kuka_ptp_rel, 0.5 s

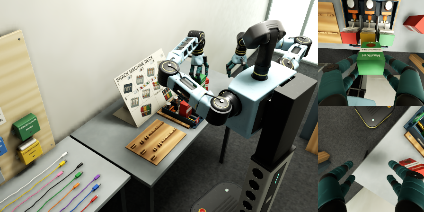R joints 120 86 -117 128 93 -91 -11, 364 -330 965, 0 0 -100, 61 80 0, 76, tips 18 -46 131, 19 46 131, -19 45 131, -19 -46 131. L joints 101 10 -85 85 -68 98 1, 400 -36 1052, -20 -4 -98, 24 -97 -1, 52, tips 19 34 131, 19 -35 131, -19 -34 131, -19 34 131. Torso joints 680. Base. Camera -464 1039 1948, 58 -52 -63, -67 -75 1

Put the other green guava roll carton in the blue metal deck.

R: PTP_REL {A1 -0.01, A2 -0.25, A3 0.01, A4 0.00, A5 0.06, A6 0.03, A7 0.22}
R: GRIP(76.1)
L: PTP_REL {A1 -4.25, A2 -8.01, A3 -3.58, A4 -3.85, A5 -3.49, A6 -5.39, A7 1.00}
L: GRIP(36.9)
